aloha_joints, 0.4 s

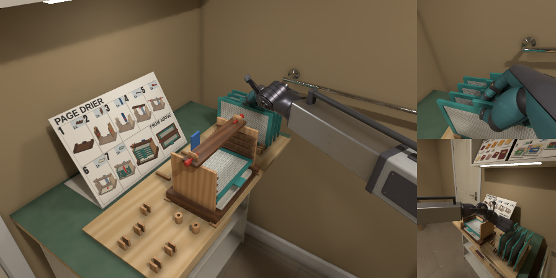R joints 18 90 232 -34 -37 95, 893 -327 189, 71 3 -70, 14 -99 10, 1, tips 13 41 121, 23 58 122, 0 56 123, -8 28 66, -17 30 57. Torso joints 661. Base. Camera 351 481 695, 54 -61 -57, -74 -67 2
[0.322, 1.566, 0.232, -0.598, -0.644, 1.656, 0.01, 0.013, 0.041, 0.121, 0.023, 0.058, 0.122, 0.000, 0.056, 0.123, -0.008, 0.028, 0.066, -0.017, 0.030, 0.057, 0.661, 0.000, 0.000, 0.000]

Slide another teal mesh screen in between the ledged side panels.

[0.356, 1.602, 0.154, -0.554, -0.517, 1.680, 0.00, 0.018, 0.062, 0.111, 0.022, 0.051, 0.119, 0.005, 0.041, 0.116, -0.008, 0.028, 0.063, -0.016, 0.031, 0.058, 0.661, 0.000, 0.000, 0.000]
